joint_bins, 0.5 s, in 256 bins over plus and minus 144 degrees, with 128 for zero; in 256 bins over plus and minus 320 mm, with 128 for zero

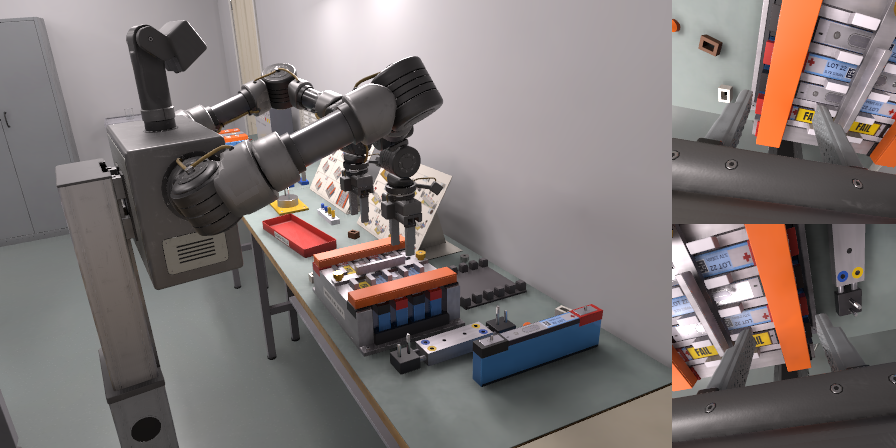R joints 115 18 -122 104 -61 17 -1, 519 -161 221, 0 0 -100, -10 -100 0, 62. L joints 108 9 -113 90 -70 18 -15, 544 88 221, 0 0 -100, -10 -99 0, 62. Torso joints 839. Base. Camera -114 -1125 726, 40 84 -36, 89 -46 -8

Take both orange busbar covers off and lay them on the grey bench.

129 129 128 130 128 127 129 144 128 128 129 130 128 128 129 143 128 142 128 128
